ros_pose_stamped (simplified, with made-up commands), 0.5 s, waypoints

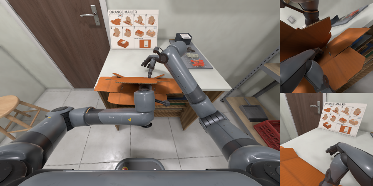R 632 -39 854, -12 50 -86, 99 16 -5, 96, tips 11 -24 116, 29 106 124, 6 109 124, -18 108 121. L 469 -42 782, 21 -3 -98, -98 4 -21, 96, tips 17 37 106, 32 -130 106, 6 -131 107, -20 -130 104. Base. Head 0 50. Camera 124 1 1227, 65 0 -76, 0 -100 0
right_pose: {position: {x: 0.6321, y: -0.0387, z: 0.8542}, orientation: {x: -0.631, y: -0.729, z: -0.156, w: 0.217}}
right_gripper: {position: 0.0960}
right_thumb: {thumb_x: 0.0111, thumb_y: -0.0243, thumb_z: 0.1163}
right_index: {index_x: 0.0290, index_y: 0.1056, index_z: 0.1236}
right_middle: {middle_x: 0.0056, middle_y: 0.1086, middle_z: 0.1242}
right_ring: {ring_x: -0.0181, ring_y: 0.1081, ring_z: 0.1208}
left_pose: {position: {x: 0.4690, y: -0.0422, z: 0.7824}, orientation: {x: -0.689, y: 0.717, z: -0.082, w: 0.065}}
left_gripper: {position: 0.0960}
left_thumb: {thumb_x: 0.0169, thumb_y: 0.0372, thumb_z: 0.1060}
left_index: {index_x: 0.0318, index_y: -0.1301, index_z: 0.1059}
left_middle: {middle_x: 0.0056, middle_y: -0.1311, middle_z: 0.1071}
left_ring: {ring_x: -0.0205, ring_y: -0.1304, ring_z: 0.1044}
base: {forward: 0.0000, left: 0.0000, turn_left: 0.000}
head: {pan: -0.001, tilt: 0.872}

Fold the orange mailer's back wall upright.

right_pose: {position: {x: 0.6854, y: -0.0418, z: 0.8734}, orientation: {x: -0.600, y: -0.698, z: -0.248, w: 0.304}}
right_thumb: {thumb_x: 0.0107, thumb_y: -0.0307, thumb_z: 0.1128}
right_index: {index_x: 0.0288, index_y: 0.1075, index_z: 0.1234}
right_middle: {middle_x: 0.0056, middle_y: 0.1092, middle_z: 0.1243}
right_ring: {ring_x: -0.0177, ring_y: 0.1081, ring_z: 0.1208}
left_pose: {position: {x: 0.4724, y: -0.0409, z: 0.7728}, orientation: {x: -0.695, y: 0.715, z: -0.063, w: 0.047}}
left_gripper: {position: 0.0959}
left_thumb: {thumb_x: 0.0170, thumb_y: 0.0342, thumb_z: 0.1080}
left_index: {index_x: 0.0317, index_y: -0.1301, index_z: 0.1058}
left_middle: {middle_x: 0.0056, middle_y: -0.1220, middle_z: 0.1124}
left_ring: {ring_x: -0.0204, ring_y: -0.1304, ring_z: 0.1045}
base: {forward: -0.0003, left: 0.0000, turn_left: -0.001}
head: {pan: -0.003, tilt: 0.873}
